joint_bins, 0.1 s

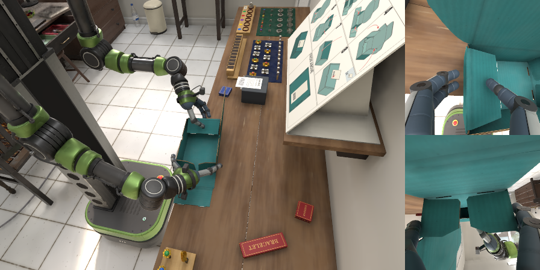R joints 9 2 72 75 -54 156, 505 -78 844, -3 88 -47, -100 -4 1, 126, tips 0 -95 132, 12 76 146, -12 82 142. L joints -2 -13 102 52 -64 68, 499 114 868, 54 -12 -83, -1 -99 14, 48, tips 0 33 145, 12 -32 147, -12 -32 146. Torso joints 715. Base. Camera 719 -549 1581, -22 62 -76, 97 23 -9

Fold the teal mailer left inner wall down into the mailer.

128 128 128 128 128 128 255 128 128 128 128 128 128 128 127 129 120 125 123 122 150 125 98 128 128 128 128 128 128 128 128 128 128 128 128 128
